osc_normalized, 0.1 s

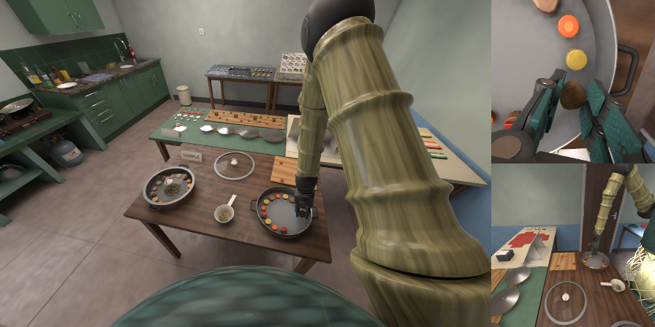R 536 -301 75, -8 -15 -99, -39 -91 17, 29. Camera 131 -3 803, 72 -3 -69, -4 -100 0

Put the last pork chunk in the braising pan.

[-0.012, -0.007, -0.075, -0.002, 0.005, 0.001, 0.51]
